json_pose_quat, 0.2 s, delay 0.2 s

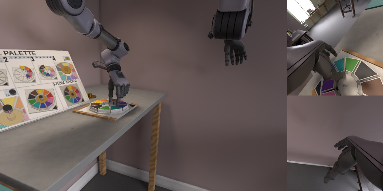R 505 -191 241, 0 -17 -99, 98 -22 4, 96, tips 15 -12 123, 26 105 124, 5 106 125, -16 106 122, -40 102 103. L 47 212 58, -9 4 -99, 32 95 1, 39, tips 15 -9 124, 24 -82 126, 5 -44 68, -11 -40 61, -27 -39 55. Base. Camera -530 -287 286, 83 50 -25, 53 -85 5
{"right": {"position": [0.505, -0.191, 0.241], "rotation": [0.065, 0.779, 0.622, -0.052], "gripper": 0.096, "thumb": [0.015, -0.012, 0.123], "index": [0.026, 0.105, 0.124], "middle": [0.005, 0.106, 0.125], "ring": [-0.016, 0.106, 0.122], "little": [-0.040, 0.102, 0.103]}, "left": {"position": [0.047, 0.212, 0.058], "rotation": [0.049, -0.163, -0.985, -0.014], "gripper": 0.039, "thumb": [0.015, -0.009, 0.124], "index": [0.024, -0.082, 0.126], "middle": [0.005, -0.044, 0.068], "ring": [-0.011, -0.040, 0.061], "little": [-0.027, -0.039, 0.055]}, "base": [0.000, 0.000, 0.000]}

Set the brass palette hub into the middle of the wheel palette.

{"left": {"position": [0.076, 0.282, 0.077], "rotation": [0.036, -0.216, -0.976, -0.010], "gripper": 0.037, "thumb": [0.015, -0.011, 0.124], "index": [0.024, -0.082, 0.125], "middle": [0.005, -0.044, 0.074], "ring": [-0.011, -0.040, 0.066], "little": [-0.027, -0.038, 0.059]}}
